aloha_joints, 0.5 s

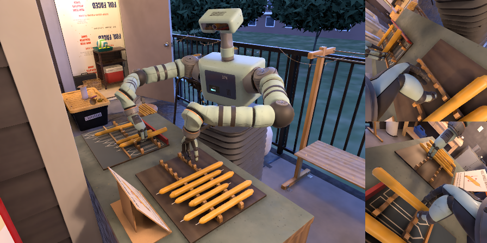R joints 85 46 -66 79 125 -85 -4, 554 -95 936, -12 -19 -98, 21 96 -21, 14, tips 12 25 104, 18 52 105, 3 51 105. L joints 78 56 -62 94 125 -95 -17, 509 171 923, 7 35 -93, 13 93 36, 28, tips 12 -19 105, 18 -60 106, 3 -60 105. Torso joints 218. Base. Camera 1080 711 1468, -63 -64 -44, -70 71 -4
[1.366, 0.985, -1.088, 1.645, 2.176, -1.658, -0.304, 0.34, 0.012, -0.019, 0.105, 0.018, -0.060, 0.106, 0.003, -0.060, 0.105, 1.476, 0.802, -1.144, 1.371, 2.189, -1.477, -0.077, 0.17, 0.012, 0.025, 0.104, 0.018, 0.052, 0.105, 0.003, 0.051, 0.105, 0.218, 0.000, 0.000, 0.000]

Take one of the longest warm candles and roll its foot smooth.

[1.387, 0.978, -1.096, 1.493, 2.234, -1.765, -0.442, 0.35, 0.013, -0.019, 0.105, 0.018, -0.059, 0.106, 0.003, -0.059, 0.105, 1.462, 0.795, -1.119, 1.184, 2.282, -1.569, -0.198, 0.00, 0.015, 0.044, 0.097, 0.017, 0.039, 0.100, 0.003, 0.046, 0.103, 0.218, 0.000, 0.000, 0.000]
